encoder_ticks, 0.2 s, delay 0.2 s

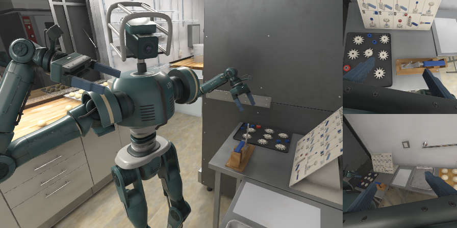R joints 43 78 42 134 -52 87 31, 230 -243 553, 67 64 -37, 67 -74 -9, 110. L joints -47 40 82 126 -96 91 -15, 240 532 244, 58 -2 -81, -3 -100 0, 110. Torso joints 488. Base. Camera 721 -463 677, -68 60 -41, 68 73 -5
2533,2931,2530,3576,1454,3038,2404,110,1517,2498,2978,3478,958,3084,1872,110,488,0,0,2048

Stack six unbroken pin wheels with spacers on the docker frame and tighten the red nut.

2533,2931,2530,3576,1454,3038,2404,110,1519,2470,2944,3471,915,3052,1869,70,488,0,0,2048
